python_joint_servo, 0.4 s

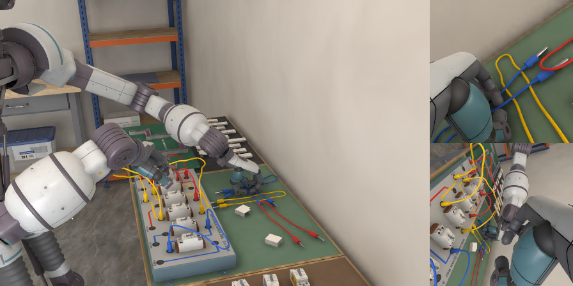R joints 42 47 -31 117 93 -64 -84, 596 -107 277, 57 36 -74, -43 90 11, 11, tips 24 36 133, 26 81 135, 9 54 92. L joints 49 48 -61 93 22 -70 76, 727 339 0, 3 2 -100, -88 -47 -3, 0, tips 24 -43 133, 27 -71 135, 9 -54 93. Torso joints 569. Base. Camera 1005 -1167 843, -24 89 -38, 97 24 -4
right.servo_j([0.733, 0.820, -0.534, 2.038, 1.622, -1.124, -1.458])
right.gripper.move(0.011)
right.move_thumb(0.024, 0.036, 0.133)
right.move_index(0.026, 0.081, 0.135)
right.move_middle(0.009, 0.054, 0.092)
left.servo_j([0.862, 0.837, -1.059, 1.615, 0.386, -1.225, 1.319])
left.gripper.move(0.000)
left.move_thumb(0.024, -0.043, 0.133)
left.move_index(0.027, -0.071, 0.135)
left.move_middle(0.009, -0.054, 0.093)
torso.move(0.569)
base.move(0.000, 0.000, 0.000)

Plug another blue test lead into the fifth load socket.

right.servo_j([1.004, 0.584, -0.680, 1.735, 1.570, -1.363, -1.336])
right.move_index(0.026, 0.082, 0.134)
left.servo_j([0.863, 0.839, -1.058, 1.619, 0.387, -1.226, 1.320])
left.move_thumb(0.024, -0.048, 0.133)
left.move_index(0.028, -0.063, 0.135)
left.move_middle(0.009, -0.055, 0.093)
